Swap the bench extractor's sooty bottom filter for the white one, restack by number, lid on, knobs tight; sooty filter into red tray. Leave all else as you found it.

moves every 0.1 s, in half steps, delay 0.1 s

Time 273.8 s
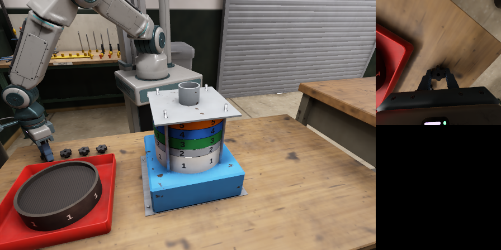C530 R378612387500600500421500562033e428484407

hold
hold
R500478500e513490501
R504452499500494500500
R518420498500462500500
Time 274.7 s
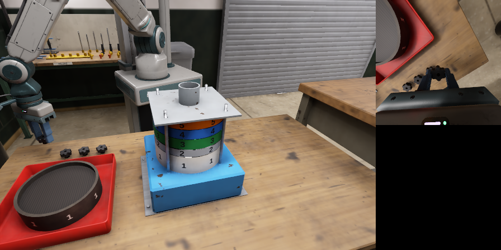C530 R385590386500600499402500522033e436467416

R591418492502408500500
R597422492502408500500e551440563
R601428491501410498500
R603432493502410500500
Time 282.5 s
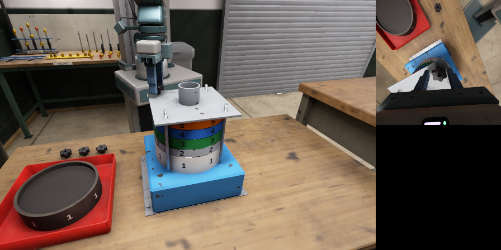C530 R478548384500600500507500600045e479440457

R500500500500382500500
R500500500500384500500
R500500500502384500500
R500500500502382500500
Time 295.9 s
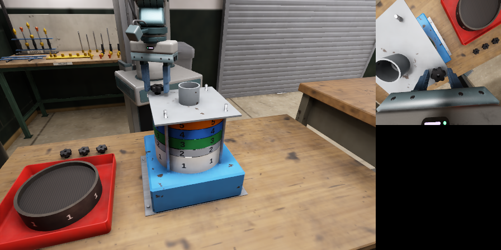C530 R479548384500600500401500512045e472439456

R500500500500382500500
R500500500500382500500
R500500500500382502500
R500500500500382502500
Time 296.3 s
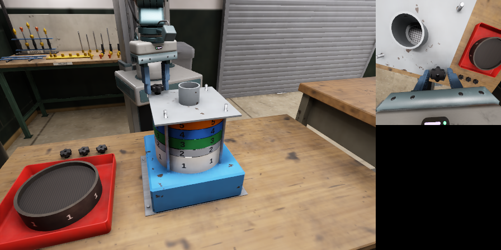C530 R479548384500600500427500431045e468438455

R500500500500382500500
R498500500502384500500
R500500500500384500500
R502500500500382500500
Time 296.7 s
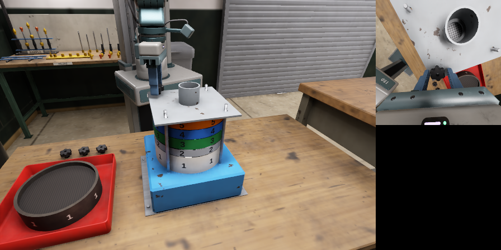C530 R478548384500600500505500400045e465438454

R500500500500382500500
R500500500500382500500
R500500500500408500500
R500500500500454500500
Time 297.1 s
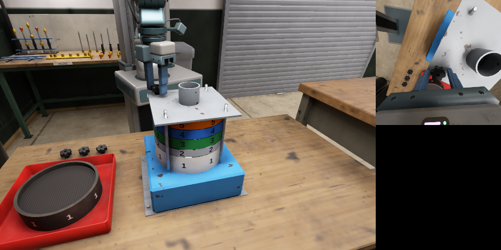C530 R479548384500600500579500439045e462438454

R500500500
hold
hold
R500500500500500500460
R500500500500500500460
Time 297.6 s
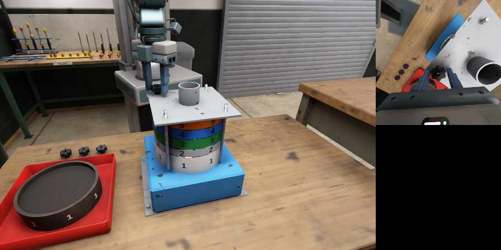C530 R478548384500600500585500448045e462438454

R500500500500500500464
hold
R500500500500526500500
R500500500500574500500
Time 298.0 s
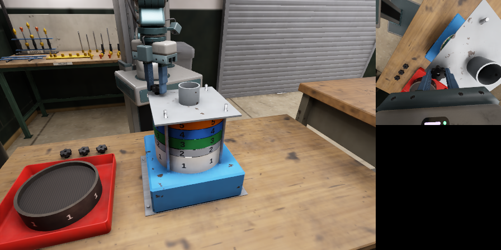C530 R478548384500600500586500448033e462438454

R500500500500606500500
R500500500500616500500
R502500500500618500500
R501500498500618500500e521500503
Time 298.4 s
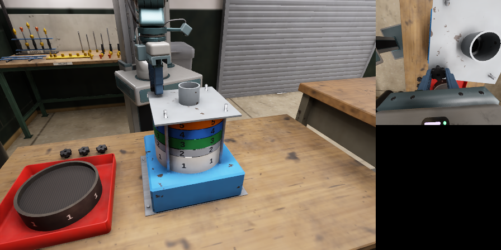C530 R478548384500600500534500406033e464438454

R501500498500618500500
R501500498500618500500
R501500496498618500500
R501500496498618500500
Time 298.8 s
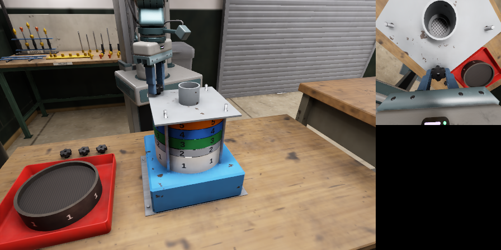C530 R478548385500600500450500413033e467438455

R500500494498618500500
R500500494498618500500
R499500494498618500500
R498500492498618500500
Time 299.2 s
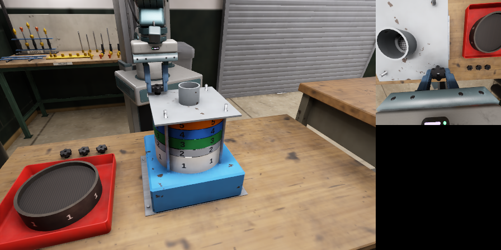C530 R479548385500600501404501472033e470438455

R498500492498618500500
R496500493498618500500
R496500493498618500500
R495498495499620502500
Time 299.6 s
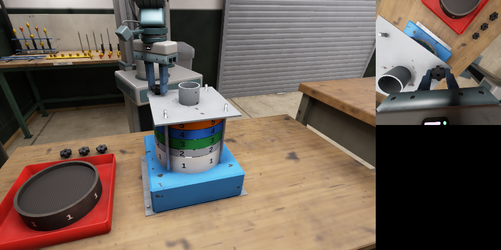C530 R479549385501600501423500564033e474439456

R495498495499618502500
R495498495499618502500
R493498496499618502500
R493498498499618502500
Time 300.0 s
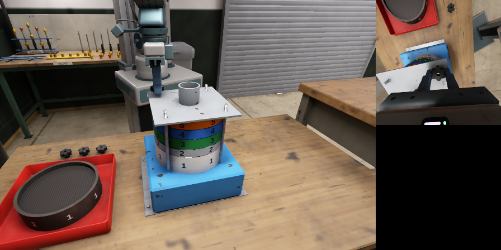C530 R479549385501600500499500600033e478440456

R493498498499618502500
R494498500499620502500e540510504
R494498500499592502500
R494498500499546502500
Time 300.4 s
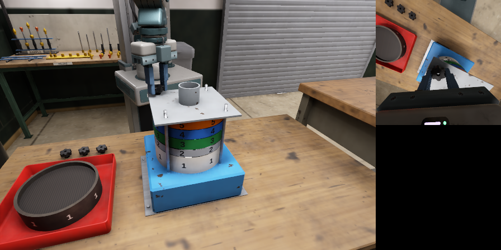C530 R479549384501600500576499564033e485441457

R494498501500512502512
hold
hold
hold
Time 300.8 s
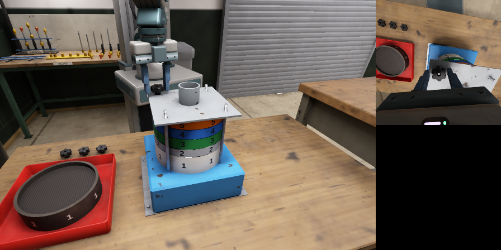C530 R478549384501600500588499548045e487442457

R502500500500476500500
R500500500500430500500
R500500500500398500500
R500500500500388500500
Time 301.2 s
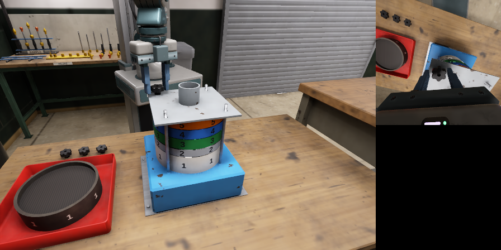C530 R478549384500600500574500567045e485441457

R500500500500388502500
R498500499500388500500
R500500498500388500500
R500500500500386500500
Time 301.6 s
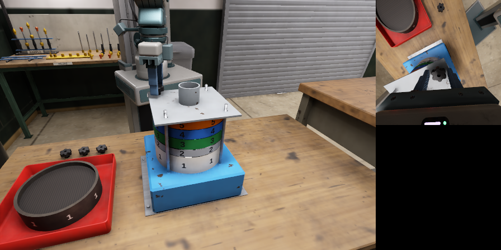C530 R479549384500600500501500600045e479440456

R500500502502386501500
R500500500502388501500
R500500500502388500500
R500500500500388500500
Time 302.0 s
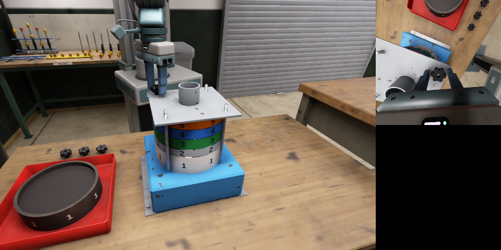C530 R479549384500600500426500567045e474439455

R500500500500388500500
R500500500500386500500
R500500500502386500500
R500500500502388500500
